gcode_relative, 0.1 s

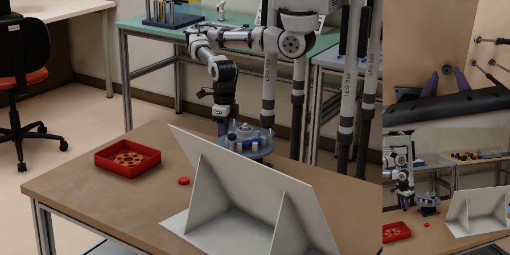R 555 -93 816, 0 1 -100, -97 -26 0, 39. Base. Camera 2000 778 1591, -75 -52 -40, -56 83 -1

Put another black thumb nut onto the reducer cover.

G91 G1 X0.0 Y0.0 Z0.0 A0.0 B0.0 C0.3 S39.0
